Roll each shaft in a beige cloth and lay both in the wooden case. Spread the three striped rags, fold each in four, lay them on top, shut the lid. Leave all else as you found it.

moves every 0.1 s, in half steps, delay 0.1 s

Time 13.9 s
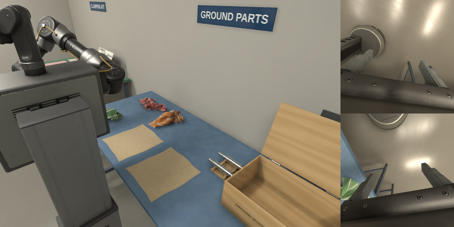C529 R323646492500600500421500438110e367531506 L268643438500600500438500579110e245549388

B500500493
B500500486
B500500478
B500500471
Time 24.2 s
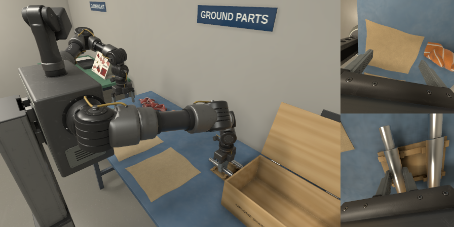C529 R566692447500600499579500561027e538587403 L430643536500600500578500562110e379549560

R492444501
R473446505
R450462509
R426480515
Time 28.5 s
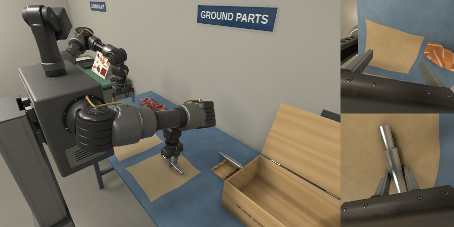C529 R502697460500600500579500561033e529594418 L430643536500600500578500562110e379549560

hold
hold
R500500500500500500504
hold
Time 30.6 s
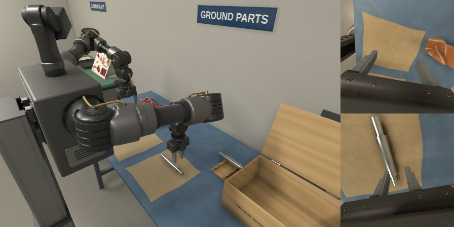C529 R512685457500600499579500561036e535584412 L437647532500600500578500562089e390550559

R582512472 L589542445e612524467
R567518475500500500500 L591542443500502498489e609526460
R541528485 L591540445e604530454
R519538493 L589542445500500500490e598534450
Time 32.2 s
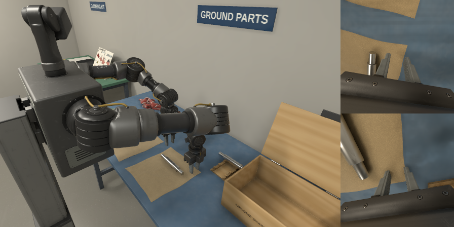C529 R531698451500600500579500561032e538591403 L499686491500600500579500561032e454583515

L502546500
L500540500
L500528500
L500516502
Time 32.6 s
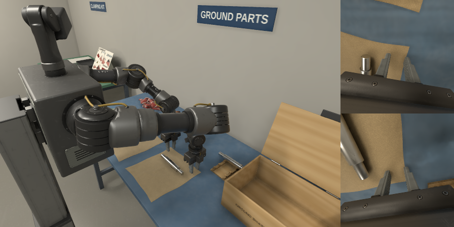C529 R530698451500600500579500561032e538591403 L500695491500600500579500561032e454590512

L502508502
L500506500
hold
hold
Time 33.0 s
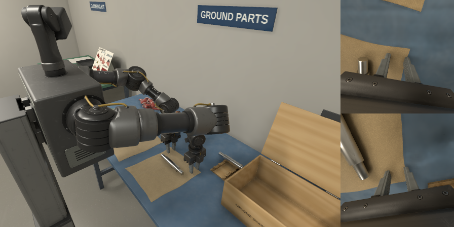C529 R530698451500600500580500561032e538591403 L500698491501600500579500561032e454592511

R498502500500500500496 L498502498500500500496
R496502497500500500490 L496502497500500500490
R494502497500500500490 L494502497500500502490
R495502495 L494502497500500500497
R497502495500500500497 L496502497500500500500
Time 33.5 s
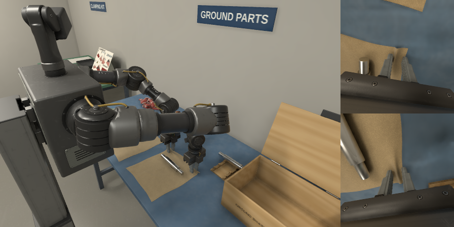C529 R530698451500600500580500561022e538591403 L500698491500600500579500561022e454592511

R497502495500500502493 L496502497500500500497
R496502497 L494502497
R494502497500500500494 L494502497500500500495
R494502497 L494502497
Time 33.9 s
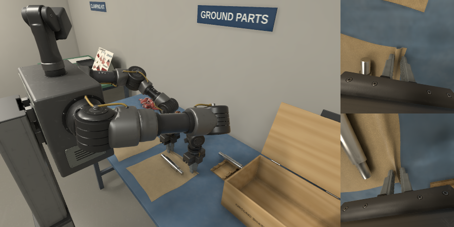C529 R529698450500600500580500561015e538591402 L499698490500600500579500561016e454592512

R495502495500500500497 L494502497500500500497
R497502495 L494502497
R496502497500500500497 L496502497500500502497
R494502497 L496502497
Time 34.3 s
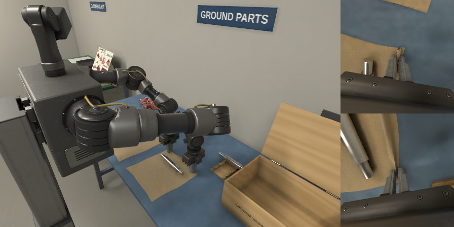C529 R528698449500600500580500561007e539591402 L498698489501600500580499561008e454592512

R494502497 L494502497
R495502495 L494502497
L494502497
R496502497
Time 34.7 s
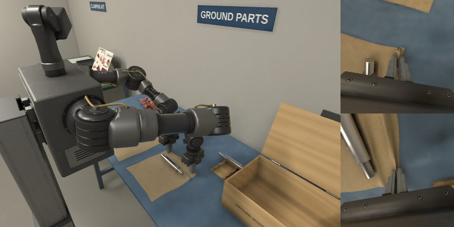C529 R528698449500600500580499561002e539591401 L498698489500600500580500561006e454592512

hold
hold
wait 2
R498496498 L496496499
R496490497 L496490497
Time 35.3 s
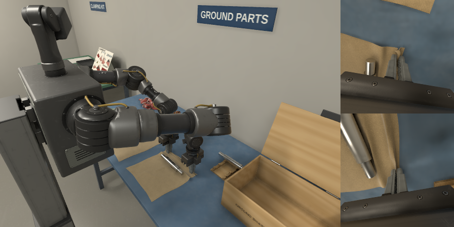C529 R527698448500600500580499561002e539591401 L497698489500600500580500561006e454592512

R496484497 L496484497
R494482497 L496482497
R496482497 L494482497e501480504
R496484497 L496484497
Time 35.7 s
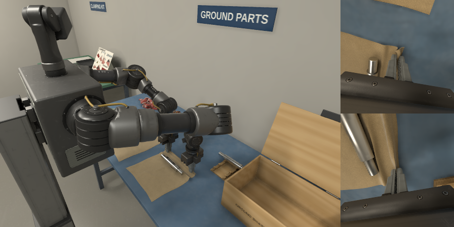C529 R527695448500600500579500561002e539589401 L496695488500600500580500561006e454590513

R498490498 L496490497
R498496498
hold
hold
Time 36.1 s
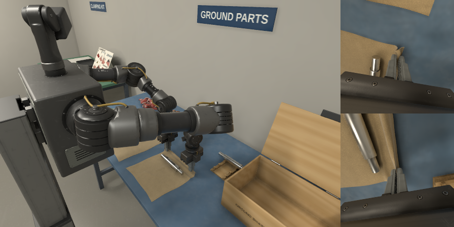C529 R526693447500600500580500561002e540587400 L496693488500600500580500561006e454587514

hold
R494494497503500496500 L494494497503500494500
R489488492506500491500 L489488492508500491500
R486482489508500487500 L486482489510500488500
R486482489511500486500 L484482489510500488500
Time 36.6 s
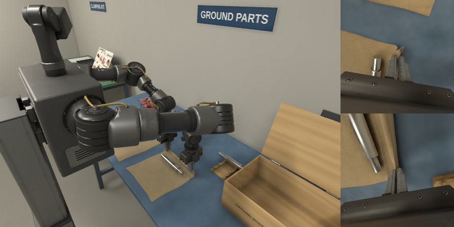C529 R525692447503600502580496561002e540587399 L495692487503600502579496561006e453587515

R486486487510500488500 L482486489508500487500
R484490487510500488500 L482490487508500487500
R482494487508500487500 L482494487510500488500
R480494486508500487500 L482494485510500488500
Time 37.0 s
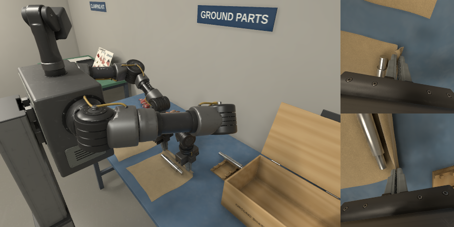C529 R522689445512599509579485560002e542586396 L492689485512599509579485560006e452584517

R480496484508500487500 L480496484510500490500
R480498484510500488500 L480496484508500489500
R482500487510500490500 L482498487510500490500
R482502487508500489500 L482502487510500488500
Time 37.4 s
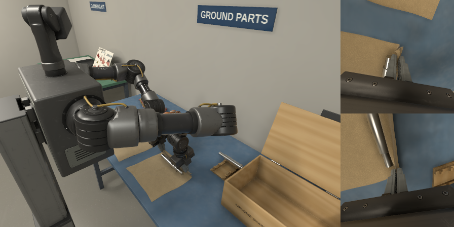C529 R518688442520597515577474559002e542587395 L488688482520597515577475559006e453584516

R482504487508500487500 L480504486510500488500
R480506486508500487500 L480506484508500487500
R480506486508500489500 L480506486508500489500
R482508487508500489500 L482508487508500489500
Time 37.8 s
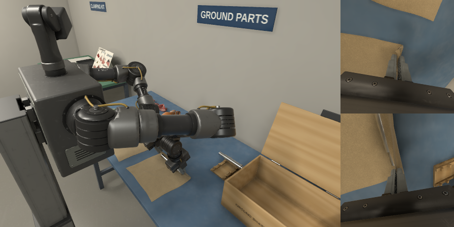C529 R515689439528594521574465557002e541590397 L484689479528594522574465557006e455586512

R484510487508500489500 L482510487508500489500e514512466
R482512487508500489500 L482512487508500489500e515514464
R484512487508500491500 L482514487508500491500e512520468
R484516487505500493500 L484514487507500493500
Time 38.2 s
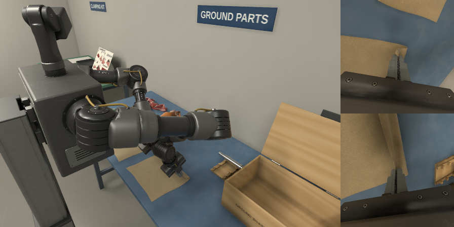C529 R512691436534590526572457555002e538595400 L481691476535590526571456555003e457589506

R486516487505500493500 L486516489507500493500
R486514489505500493500e478522533 L486514489505500493500
Re483512525 L489510494
R496504499
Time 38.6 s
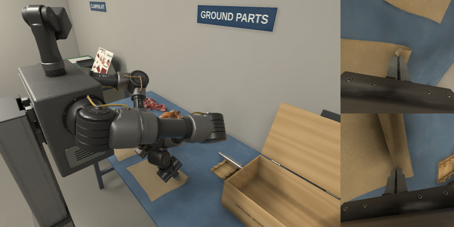C529 R508694434539587530569451553002e535600404 L478694474539587530569450553003e459594500

R500500500
hold
hold
hold
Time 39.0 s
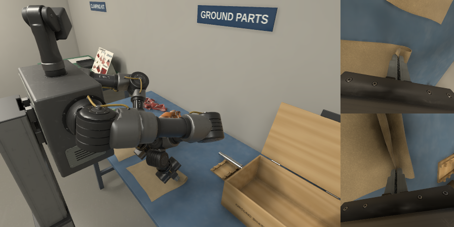C529 R508694434539587530569450552002e534600406 L477694474540587530569450553003e459595499

R498502500500500498507 L498500500500500500506
R496502497500500498514 L496502497500500500513
R494504497 L494504497
R496504497500500500513 L496504497500500500508
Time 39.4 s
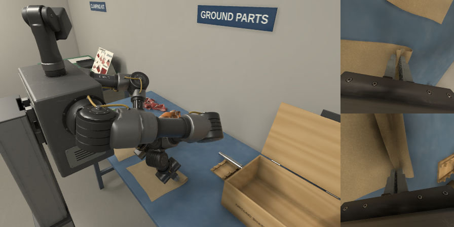C529 R508694434540586531569450552011e533601407 L477694473540587530569450553016e459595499

R496504497 L496502497
R497502495 L496502497
hold
R496498499 L498498498
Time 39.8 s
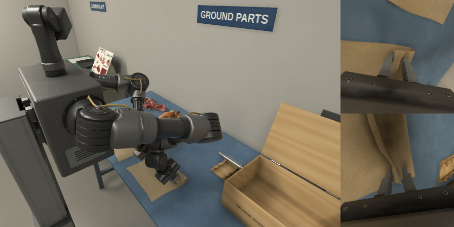C529 R507695433540586531569450552024e533602407 L476695473540587530569450553024e459596498

R492490497 L495488495
R489478494e482480544 L491478492
R485466491e471462570 L485468491
R485460493498500502504e466444579 L483462493500500502500
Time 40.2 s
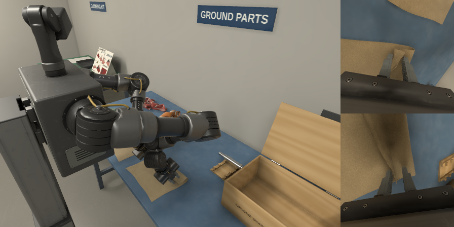C529 R506693432540587531569450552024e531601411 L475693472540587530569450553024e459595497

R489466494492506509500e493438537 L484464497494500509500
R494474497487510518508e530436479 L489468502489500516500
R496478501483512525500e547444439 L493472507484500523500
R495480505483512527504 L495474507479500527500
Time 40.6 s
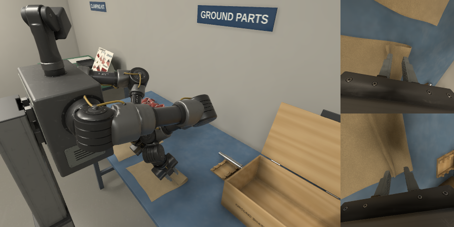C529 R503686431536590526573456552032e530589418 L472686471535590527571456554024e460589500

R494478509483512529500 L494472509479500529500
R492478511483514529504 L492470511479500529500
R492476509483512529500 L492470511479500525500
R495478507483512525500 L494474509482500523500
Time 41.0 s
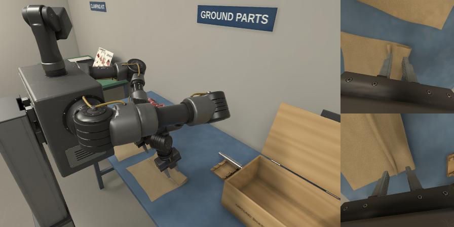C529 R502682432520597512584477549040e537581407 L471680473518597514578477559024e454582515

R499486506489508516500 L497484504487500514500
hold
R498500498500500502500 L498500500
hold
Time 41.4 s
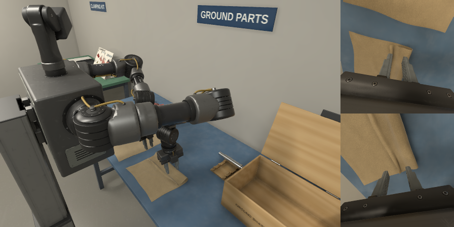C529 R502679433508600503588491546040e539577404 L470677474507600505579491560024e450579521

hold
R497502508500514502504 L492502511494500497512
R495502515499530504508 L484506522487500494533
R492502521499538506500 L473510536479500490500
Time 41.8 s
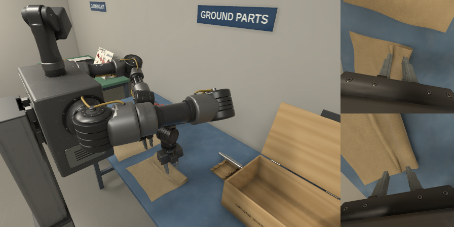C529 R501679433508600504590492543040e539577404 L470677474508600504579491560024e449579523

R492502523499540504505 L468510543476500488540e407522599
R490502521499540504500 L465510547472502487527e386524604
R493502519499538504504 L466510545472502487533e375526598
R493502517501538506500 L468510545472502487500
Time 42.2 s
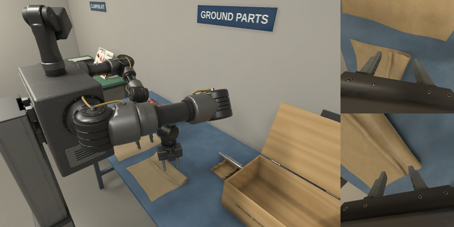C529 R500680438505600501598495518052e538578406 L464679482515598489579495561078e432583541

R495504517501538506504 L468510543472500487518
R493504519499538504500 L473508538476500488500
R492504521499538504503 L478506531482500489500
R490506521499540504500 L489502516
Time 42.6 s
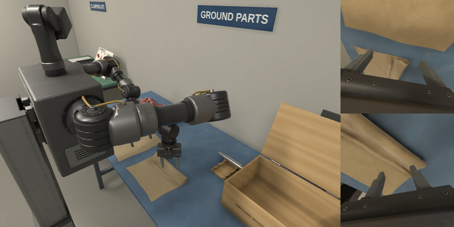C529 R499680441501600500600499491060e537580407 L458681491523593471579499561110e407589555

R493508519500540502504e491506517 L497500506
R495508519500538500500 L502500498498500500500
R496508520502538500504
R492510521500538500500
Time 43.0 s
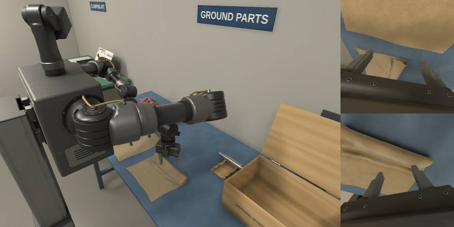C529 R497682445500600500594500465067e536581411 L457681493526591467579499561110e401591557

R490510523500540500504
R490510521500540500500
R495510519500538500504
R495510517500538500500
